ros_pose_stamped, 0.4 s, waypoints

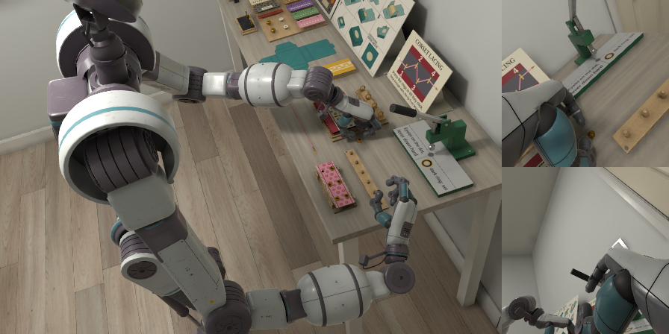R 603 -140 126, 1 100 -1, 70 1 71, 10, tips 24 37 133, 26 80 135, 9 54 93. L 661 168 16, 0 0 -100, -97 26 0, 11, tips 24 -36 134, 26 -80 135, 9 -55 92. Base. Camera 189 -1028 1293, 6 69 -72, 95 -26 -17
right_pose: {position: {x: 0.6032, y: -0.1402, z: 0.1264}, orientation: {x: -0.273, y: -0.657, z: -0.650, w: 0.266}}
right_gripper: {position: 0.0101}
right_thumb: {thumb_x: 0.0239, thumb_y: 0.0367, thumb_z: 0.1329}
right_index: {index_x: 0.0259, index_y: 0.0802, index_z: 0.1353}
right_middle: {middle_x: 0.0087, middle_y: 0.0543, middle_z: 0.0928}
left_pose: {position: {x: 0.6608, y: 0.1678, z: 0.0162}, orientation: {x: 0.609, y: -0.793, z: 0.000, w: 0.000}}
left_gripper: {position: 0.0107}
left_thumb: {thumb_x: 0.0238, thumb_y: -0.0360, thumb_z: 0.1335}
left_index: {index_x: 0.0263, index_y: -0.0796, index_z: 0.1349}
left_middle: {middle_x: 0.0086, middle_y: -0.0546, middle_z: 0.0924}
base: {forward: 0.0000, left: 0.0000, turn_left: 0.000}

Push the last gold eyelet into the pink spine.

right_pose: {position: {x: 0.6029, y: -0.1396, z: 0.1265}, orientation: {x: -0.273, y: -0.658, z: -0.649, w: 0.267}}
right_thumb: {thumb_x: 0.0239, thumb_y: 0.0366, thumb_z: 0.1329}
right_index: {index_x: 0.0256, index_y: 0.0796, index_z: 0.1351}
right_middle: {middle_x: 0.0082, middle_y: 0.0543, middle_z: 0.0927}
left_pose: {position: {x: 0.6620, y: 0.1668, z: 0.0137}, orientation: {x: 0.609, y: -0.793, z: 0.001, w: 0.000}}
left_gripper: {position: 0.0109}
left_index: {index_x: 0.0262, index_y: -0.0796, index_z: 0.1348}
left_middle: {middle_x: 0.0086, middle_y: -0.0545, middle_z: 0.0922}
base: {forward: -0.0001, left: 0.0000, turn_left: 0.000}
